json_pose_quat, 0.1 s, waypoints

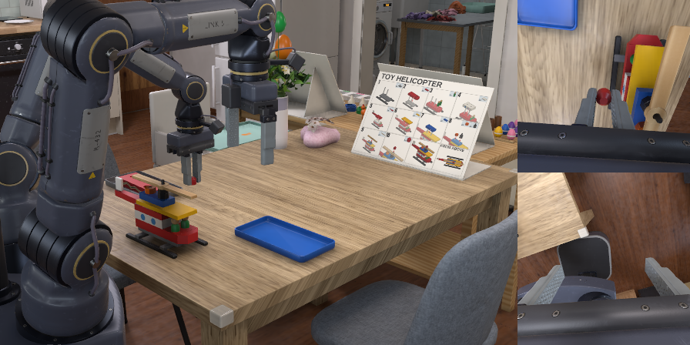R 385 -203 357, 0 0 -100, 0 -100 0, 110. L 478 252 148, 0 0 -100, -96 -28 0, 19. Base. Camera -161 -1186 693, 47 82 -32, 87 -50 0
{"right": {"position": [0.385, -0.203, 0.357], "rotation": [0.000, 1.000, 0.000, -0.001], "gripper": 0.110}, "left": {"position": [0.478, 0.252, 0.148], "rotation": [0.000, -0.799, 0.601, -0.001], "gripper": 0.019}, "base": [0.000, 0.000, 0.000]}

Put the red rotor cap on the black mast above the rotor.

{"left": {"position": [0.419, 0.251, 0.191], "rotation": [-0.003, -0.797, 0.604, 0.000], "gripper": 0.010}, "base": [0.000, 0.001, 0.000]}
